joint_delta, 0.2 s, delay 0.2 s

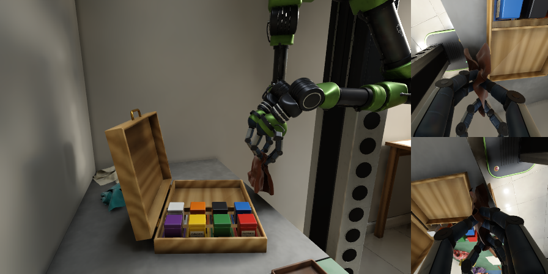R joints -70 -14 120 -41 -82 -100, 275 89 173, 12 24 -96, -99 15 -8, 0, tips 0 -7 144, 12 8 146, -12 6 146. L joints 5 -43 137 -154 52 -22, 280 168 173, 8 -21 -97, 97 -21 12, 0, tips 0 6 144, 12 -7 146, -12 -8 146. Torso joints 757. Base. Camera 530 827 399, -8 -97 -22, -100 9 0

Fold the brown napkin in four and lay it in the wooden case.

R500489458512541536500t500505498i500497498m500495498 L491504449499469487500t500496499i500503499m500505498 B500500500
